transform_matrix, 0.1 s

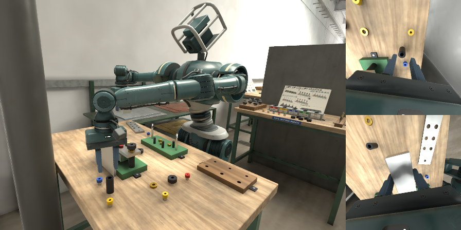R 332 -303 160, 0 1 -100, -100 0 0, 50. L 628 145 95, -1 0 -100, 97 -26 -1, 36. Base. Camera 854 651 402, -68 -69 -25, -72 69 5
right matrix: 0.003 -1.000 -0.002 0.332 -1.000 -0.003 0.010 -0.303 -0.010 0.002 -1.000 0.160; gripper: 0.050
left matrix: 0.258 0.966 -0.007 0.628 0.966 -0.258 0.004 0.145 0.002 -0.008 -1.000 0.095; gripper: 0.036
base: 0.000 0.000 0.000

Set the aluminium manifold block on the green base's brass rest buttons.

right matrix: 0.004 -1.000 -0.002 0.327 -1.000 -0.004 0.010 -0.284 -0.010 0.002 -1.000 0.171; gripper: 0.040
left matrix: 0.258 0.966 -0.007 0.628 0.966 -0.258 0.003 0.145 0.002 -0.008 -1.000 0.095
